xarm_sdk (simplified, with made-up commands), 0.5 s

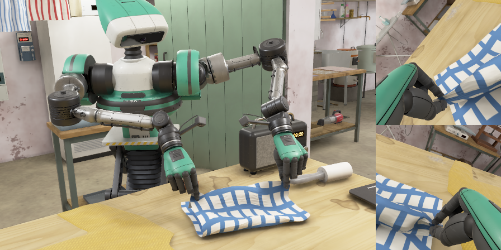R 518 238 951, 3 26 -97, 97 24 9, 0, tips 15 34 125, 17 48 125, 6 45 63, -10 43 56, -22 42 51. L 445 486 953, 3 2 -100, -97 -25 -3, 0, tips 15 -37 125, 17 -52 126, 6 -45 63, -10 -43 56, -22 -42 51. Camera 1465 299 1396, -96 -7 -25, -7 100 -4
right.set_servo_cartesian([517.5, 238.0, 951.1, 174.4, -14.0, 105.6])
right.set_gripper_position(0)
right.move_thumb(14.5, 34.4, 124.9)
right.move_index(17.3, 48.2, 124.7)
right.move_middle(6.0, 44.8, 62.8)
right.move_ring(-9.9, 43.2, 56.2)
right.move_little(-21.6, 42.0, 51.3)
left.set_servo_cartesian([445.3, 485.5, 952.8, -178.0, 0.7, -75.3])
left.set_gripper_position(0)
left.move_thumb(14.6, -36.6, 124.6)
left.move_index(16.5, -51.6, 125.6)
left.move_middle(6.3, -44.9, 62.8)
left.move_ring(-9.8, -42.8, 55.9)
left.move_little(-21.9, -42.0, 50.9)

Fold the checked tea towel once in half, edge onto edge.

right.set_servo_cartesian([492.8, 229.5, 938.7, 179.6, -11.6, 104.1])
right.move_thumb(15.5, 45.4, 121.9)
right.move_index(18.3, 39.2, 120.7)
right.move_middle(6.0, 44.6, 63.3)
right.move_ring(-10.1, 43.3, 55.6)
right.move_little(-21.9, 42.0, 51.7)
left.set_servo_cartesian([420.4, 478.1, 939.1, -180.5, 0.0, -75.5])
left.move_thumb(16.9, -56.7, 117.3)
left.move_index(20.8, -31.6, 116.3)
left.move_middle(6.3, -44.6, 62.9)
left.move_ring(-9.9, -43.0, 55.8)
left.move_little(-21.6, -42.0, 50.8)
